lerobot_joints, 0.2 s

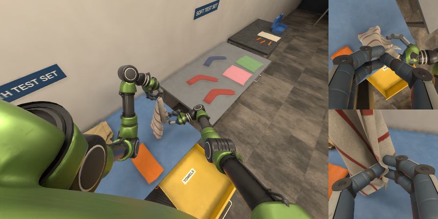R joints -19 38 31 64 -101 -11, 558 166 1039, 5 90 -43, 100 -5 0, 0, tips 0 -5 141, 12 8 144, -12 5 144. L joints 16 17 124 53 -109 131, 538 237 1264, 21 -12 -97, 41 -89 20, 0, tips 0 4 142, 12 -6 144, -12 -5 144. Torso joints 828. Base. Head 20 55. Camera 103 26 1823, 54 20 -82, 34 -94 0
{"right_j1.pos": -18.7, "right_j2.pos": 37.8, "right_j3.pos": 30.7, "right_j4.pos": 63.9, "right_j5.pos": -101.3, "right_j6.pos": -11.0, "right_grip.pos": 0, "right_thumb_x.pos": 0.0, "right_thumb_y.pos": -5.2, "right_thumb_z.pos": 141.1, "right_index_x.pos": 11.5, "right_index_y.pos": 7.6, "right_index_z.pos": 143.9, "right_middle_x.pos": -11.5, "right_middle_y.pos": 5.3, "right_middle_z.pos": 143.7, "left_j1.pos": 15.5, "left_j2.pos": 17.4, "left_j3.pos": 124.0, "left_j4.pos": 53.1, "left_j5.pos": -109.4, "left_j6.pos": 130.6, "left_grip.pos": 0, "left_thumb_x.pos": 0.0, "left_thumb_y.pos": 3.7, "left_thumb_z.pos": 141.9, "left_index_x.pos": 11.5, "left_index_y.pos": -6.1, "left_index_z.pos": 143.8, "left_middle_x.pos": -11.5, "left_middle_y.pos": -5.3, "left_middle_z.pos": 143.6, "t1.pos": 828.0, "forward.pos": 0.0, "left.pos": 0.0, "turn_left.pos": 0.0, "pan.pos": 20.0, "tilt.pos": 54.9}

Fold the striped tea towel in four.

{"right_j1.pos": -18.7, "right_j2.pos": 37.8, "right_j3.pos": 30.8, "right_j4.pos": 63.8, "right_j5.pos": -101.3, "right_j6.pos": -11.0, "right_grip.pos": 0, "right_thumb_x.pos": 0.0, "right_thumb_y.pos": 14.8, "right_thumb_z.pos": 129.1, "right_index_x.pos": 11.5, "right_index_y.pos": -10.4, "right_index_z.pos": 135.9, "right_middle_x.pos": -11.5, "right_middle_y.pos": -10.3, "right_middle_z.pos": 135.7, "left_j1.pos": 15.5, "left_j2.pos": 17.5, "left_j3.pos": 124.0, "left_j4.pos": 53.1, "left_j5.pos": -109.4, "left_j6.pos": 130.6, "left_grip.pos": 0, "left_thumb_x.pos": 0.0, "left_thumb_y.pos": -17.6, "left_thumb_z.pos": 127.6, "left_index_x.pos": 11.5, "left_index_y.pos": 11.3, "left_index_z.pos": 135.0, "left_middle_x.pos": -11.5, "left_middle_y.pos": 11.0, "left_middle_z.pos": 134.8, "t1.pos": 828.1, "forward.pos": -0.2, "left.pos": 0.0, "turn_left.pos": 0.0, "pan.pos": 20.0, "tilt.pos": 55.0}
